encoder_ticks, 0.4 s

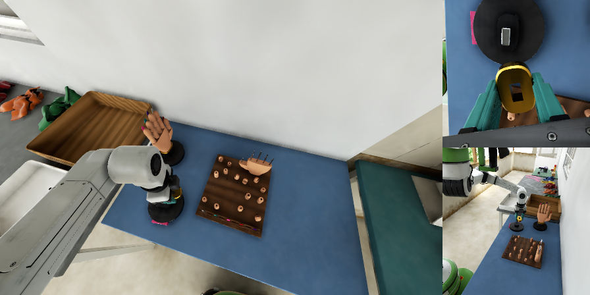R joints -101 84 110 89 -84 -71 83, 602 391 944, 0 0 -100, 96 29 -1, 42. Torso joints 535. Base. Head 10 59. Camera 509 207 1440, 51 9 -86, 17 -99 0
898,2999,3295,3065,1097,1243,2991,42,535,0,0,2048,2160,2719

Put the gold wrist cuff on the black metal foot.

875,2996,3296,2979,1074,1258,3281,33,532,0,0,2048,2160,2718
